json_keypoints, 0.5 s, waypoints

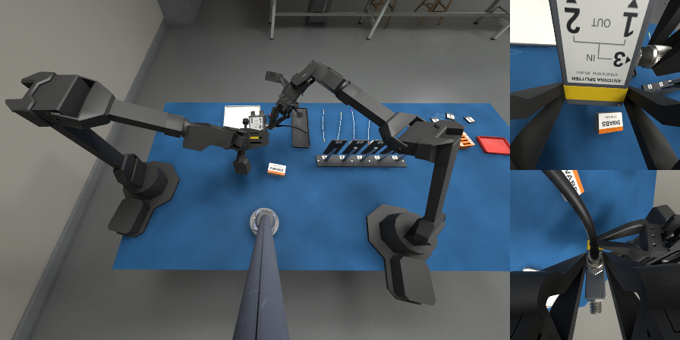R 305 35 181, -45 47 -76, -75 26 60, 19. L 277 78 135, 61 -32 -72, -7 -93 36, 60. Camera -99 12 647, 43 9 -90, 20 -98 0
{"right": {"points": [358.4, -21.1, 272.2, 319.5, 30.4, 169.2, 290.1, 40.5, 192.8]}, "left": {"points": [203.2, 116.5, 221.3, 273.8, 40.5, 149.0, 279.8, 114.6, 120.6]}}

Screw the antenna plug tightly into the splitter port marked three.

{"right": {"points": [369.0, -26.2, 261.8, 316.1, 30.4, 168.5, 294.2, 40.2, 193.3]}, "left": {"points": [203.4, 116.5, 221.4, 274.2, 42.8, 148.2, 279.7, 112.4, 121.6]}}
